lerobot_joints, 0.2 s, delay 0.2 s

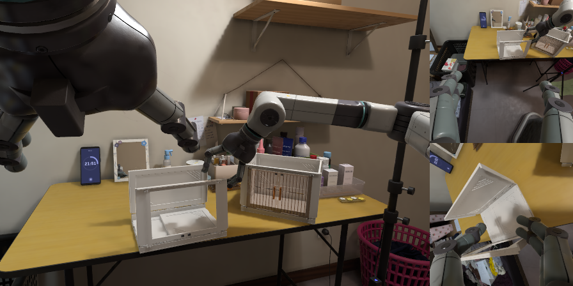R joints -24 97 50 108 -98 61 8, 647 -413 165, 60 2 -80, -75 -31 -58, 50, tips 0 -34 145, 12 33 146, -12 32 147. L joints 89 57 -30 124 -85 79 -77, 503 105 364, 49 -64 -59, -79 -62 2, 126, tips 0 75 145, 12 -74 147, -12 -74 147. Torso joints 112. Camera 304 286 418, 44 -88 -20, -89 -45 2
{"right_j1.pos": -24.5, "right_j2.pos": 96.7, "right_j3.pos": 49.9, "right_j4.pos": 108.0, "right_j5.pos": -97.9, "right_j6.pos": 60.5, "right_j7.pos": 7.8, "right_grip.pos": 40, "right_thumb_x.pos": 0.0, "right_thumb_y.pos": -34.3, "right_thumb_z.pos": 145.5, "right_index_x.pos": 11.5, "right_index_y.pos": 33.0, "right_index_z.pos": 146.5, "right_middle_x.pos": -11.5, "right_middle_y.pos": 32.3, "right_middle_z.pos": 146.6, "left_j1.pos": 88.9, "left_j2.pos": 56.5, "left_j3.pos": -30.2, "left_j4.pos": 124.4, "left_j5.pos": -85.4, "left_j6.pos": 78.7, "left_j7.pos": -76.5, "left_grip.pos": 100, "left_thumb_x.pos": 0.0, "left_thumb_y.pos": 75.2, "left_thumb_z.pos": 145.4, "left_index_x.pos": 11.5, "left_index_y.pos": -74.1, "left_index_z.pos": 146.5, "left_middle_x.pos": -11.5, "left_middle_y.pos": -74.1, "left_middle_z.pos": 146.5, "t1.pos": 112.0}

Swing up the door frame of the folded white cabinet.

{"right_j1.pos": -23.6, "right_j2.pos": 95.8, "right_j3.pos": 50.0, "right_j4.pos": 110.4, "right_j5.pos": -98.7, "right_j6.pos": 62.1, "right_j7.pos": 9.3, "right_grip.pos": 40, "right_thumb_x.pos": 0.0, "right_thumb_y.pos": -34.6, "right_thumb_z.pos": 145.4, "right_index_x.pos": 11.5, "right_index_y.pos": 32.8, "right_index_z.pos": 146.7, "right_middle_x.pos": -11.5, "right_middle_y.pos": 33.3, "right_middle_z.pos": 146.6, "left_j1.pos": 89.0, "left_j2.pos": 56.5, "left_j3.pos": -30.2, "left_j4.pos": 124.4, "left_j5.pos": -85.5, "left_j6.pos": 78.7, "left_j7.pos": -76.5, "left_grip.pos": 100, "left_thumb_x.pos": 0.0, "left_thumb_y.pos": 75.2, "left_thumb_z.pos": 145.4, "left_index_x.pos": 11.5, "left_index_y.pos": -74.1, "left_index_z.pos": 146.5, "left_middle_x.pos": -11.5, "left_middle_y.pos": -74.1, "left_middle_z.pos": 146.5, "t1.pos": 112.0}
